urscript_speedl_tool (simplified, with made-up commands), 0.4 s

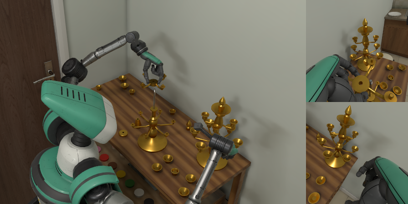R 269 1027 1014, -19 97 17, 65 -1 76, 38, tips 15 11 125, 15 83 125, 6 44 74, -10 40 66, -21 39 60. L 37 986 1448, -1 87 -50, -100 1 4, 20, tips 19 -23 124, 18 -71 125, 7 -45 63, -10 -43 56, -22 -41 51. Base. Camera 1336, 2 61 79, 100 -4 0

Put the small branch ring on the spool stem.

right: speedl(in_tool([0.000, 0.000, 0.000, 0.00, 0.00, 0.00]), a=5)
right: rq_move(156)
right: set_thumb([0.000, 0.000, 0.000])
right: set_index([0.000, 0.000, 0.000])
right: set_middle([0.000, 0.000, 0.000])
right: set_ring([0.000, 0.000, 0.000])
right: set_little([0.000, 0.000, 0.000])
left: speedl(in_tool([0.020, -0.005, 0.014, 0.03, -0.03, -0.02]), a=5)
left: rq_move(240)
left: set_thumb([0.000, 0.000, 0.000])
left: set_index([0.000, 0.000, 0.000])
left: set_middle([0.000, 0.000, 0.000])
left: set_ring([0.000, 0.000, 0.000])
left: set_little([0.000, 0.000, 0.000])
set_base([0.000, 0.000, 0.000])
